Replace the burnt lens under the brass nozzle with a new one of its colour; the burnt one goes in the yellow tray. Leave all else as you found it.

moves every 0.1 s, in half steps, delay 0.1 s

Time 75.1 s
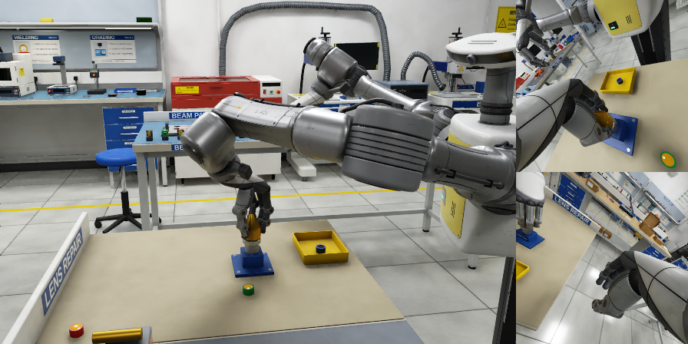C516 R526569545500600500400500494029t515528634i525574635m507574635r489575631e575531630 L497595466500600500438500422029t515471634i525427635m507424635r489431631e543534392

L502500501500478500500r500499500
L502500501500464500500i500499500m500499500r500498500
L503498503500444500500t500500499i500499500m500499500e533482471
L503498503501426502500t500503500i500497500m500497500r500496500
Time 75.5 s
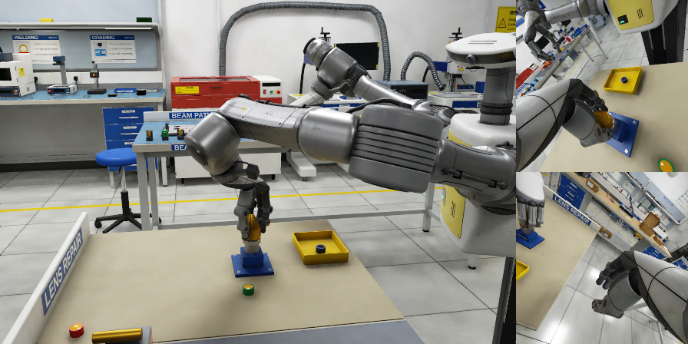C516 R526569545500600500400500493029t515528634i525574635m507574635r489575631e575531630 L497595466500600500450500414033t515473634i525426636m507422636r489430631e545534389

L503496503501408502500t499506500i499495500m500495500r500492500
L502496501501398502500t499505500m500497500r500492500e561470459
L502496501501402502500t500502500m499500500e555460473
L503496503501408502500i500500499m499503500
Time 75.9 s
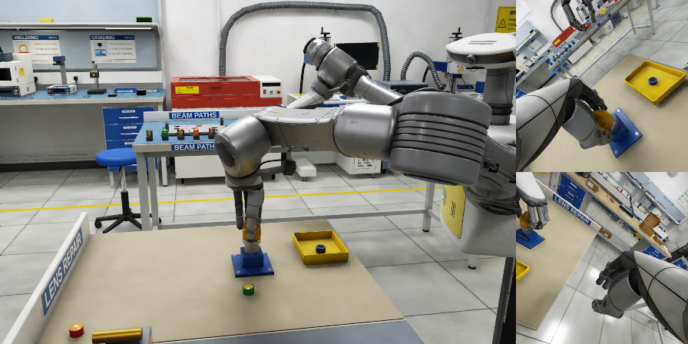C516 R526569545500600500400500494029t515528634i525574635m507574635r489575631e575531630 L497595466500600499508499400043t514478634i525421636m507418636r489423631e557528380

L504496505501414502500i500501500r500499500
L504496505502418501500
L503496503503418503500
L502498501501410502500e485500513
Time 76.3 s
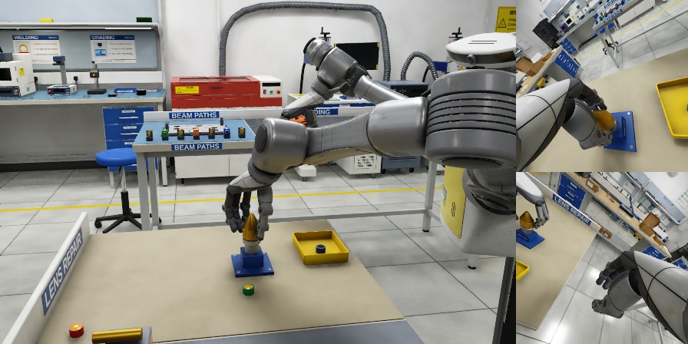C516 R526569545500600500400500494029t515528634i525574635m507574635r489575631e575531630 L497595466501600499559499419041t514478634i525421635m506420636r489421631e564523377

L501498502501398502500
L499498504499390502500
L499498504499388502500e437470575
L501498502498388501500
